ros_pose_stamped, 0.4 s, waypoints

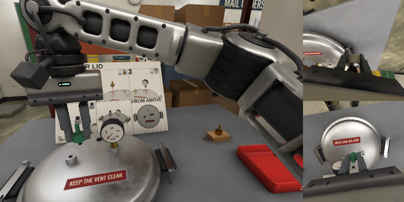R 415 48 168, 0 0 -100, -4 100 0, 21. L 360 265 120, 44 -24 -87, 48 88 0, 33. Base. Head -15 21. Camera 130 -25 333, 90 -25 -35, -27 -96 0
right_pose: {position: {x: 0.4153, y: 0.0479, z: 0.1678}, orientation: {x: -0.019, y: 1.000, z: -0.001, w: 0.002}}
right_gripper: {position: 0.0214}
left_pose: {position: {x: 0.3604, y: 0.2653, z: 0.1202}, orientation: {x: 0.238, y: 0.936, z: -0.065, w: 0.250}}
left_gripper: {position: 0.0334}
base: {forward: 0.0000, left: 0.0000, turn_left: 0.000}
head: {pan: -0.269, tilt: 0.359}

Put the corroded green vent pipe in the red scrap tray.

right_pose: {position: {x: 0.3790, y: -0.0459, z: 0.1778}, orientation: {x: 0.089, y: 0.996, z: -0.003, w: -0.003}}
right_gripper: {position: 0.0004}
left_pose: {position: {x: 0.3601, y: 0.2651, z: 0.1201}, orientation: {x: 0.237, y: 0.936, z: -0.065, w: 0.252}}
left_gripper: {position: 0.0000}
base: {forward: -0.0004, left: 0.0000, turn_left: 0.000}
